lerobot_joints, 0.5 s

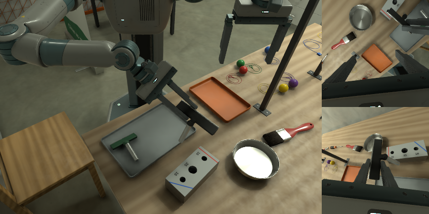R joints 86 17 -88 102 -107 43 -119, 612 190 180, 23 73 -65, 57 -64 -52, 34. L joints -27 136 33 106 128 -77 36, 531 350 322, 0 0 -100, 0 -100 0, 128. Torso joints 632. Camera 1106 98 721, -69 1 -73, 0 100 1
{"right_j1.pos": 86.4, "right_j2.pos": 16.9, "right_j3.pos": -88.1, "right_j4.pos": 102.2, "right_j5.pos": -107.3, "right_j6.pos": 43.2, "right_j7.pos": -118.8, "right_grip.pos": 26, "left_j1.pos": -27.4, "left_j2.pos": 136.1, "left_j3.pos": 33.2, "left_j4.pos": 106.3, "left_j5.pos": 128.0, "left_j6.pos": -76.8, "left_j7.pos": 36.1, "left_grip.pos": 100, "t1.pos": 631.5}

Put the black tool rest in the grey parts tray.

{"right_j1.pos": 90.3, "right_j2.pos": 15.6, "right_j3.pos": -97.0, "right_j4.pos": 122.9, "right_j5.pos": -130.2, "right_j6.pos": 65.0, "right_j7.pos": -101.9, "right_grip.pos": 0, "left_j1.pos": -27.4, "left_j2.pos": 136.1, "left_j3.pos": 33.2, "left_j4.pos": 106.3, "left_j5.pos": 128.0, "left_j6.pos": -76.8, "left_j7.pos": 36.1, "left_grip.pos": 100, "t1.pos": 631.6}
